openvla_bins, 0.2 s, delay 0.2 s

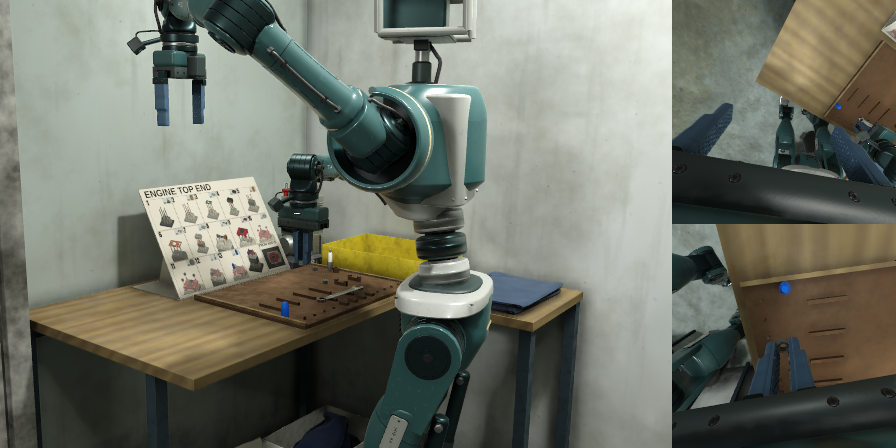R -76 78 1641, -2 98 17, -85 -11 51, 12. L -289 -197 1335, -1 98 18, 34 -16 93, 110. Base. Camera 1330, 2 -98 -18

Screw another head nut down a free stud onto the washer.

128 104 160 130 114 126 0 128 128 128 128 128 128 255 128 128 128
